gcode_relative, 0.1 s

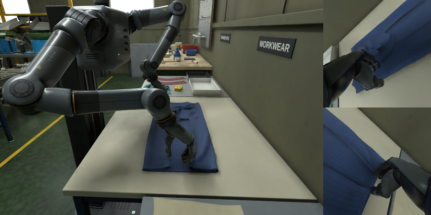R 397 -342 862, -17 -1 -99, 98 6 -17, 34, tips 17 22 124, 26 72 125, 6 73 125, -15 72 121. L 264 152 862, -24 -2 -97, -97 -7 24, 34, tips 17 -22 124, 26 -72 125, 6 -72 124, -15 -72 121. Base. Camera 404 -885 1268, -10 92 -39, 99 11 -1

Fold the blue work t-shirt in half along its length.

T1 G91 G1 X-0.5 Y0.1 Z1.1 A0.0 B0.0 C0.0 S34.0
T2 G91 G1 X-0.3 Y0.1 Z0.5 A0.0 B0.0 C-0.3 S33.9
